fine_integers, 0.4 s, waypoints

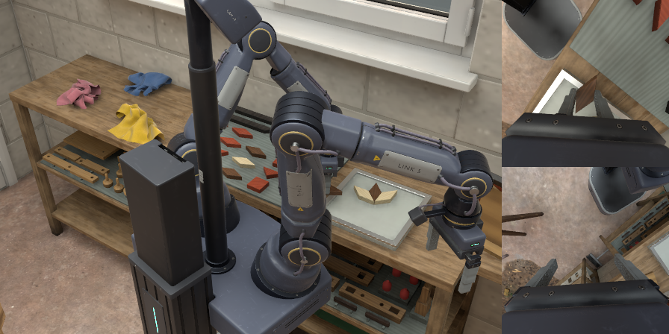R 180 -472 301, -1 0 -100, 44 90 0, 110. L 419 44 77, -1 1 -100, 71 71 0, 34. Base. Camera -657 -836 1174, 53 60 -60, 73 -68 -3
17998,-47228,30121,-7097,-30536,2,11000,41881,4368,7697,-11974,-28916,-27,3393,0,0,0

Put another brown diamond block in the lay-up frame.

18002,-47283,30092,-7096,-30532,-17,11000,46641,-2428,6851,-9176,-30002,17,2802,-4,-10,-4
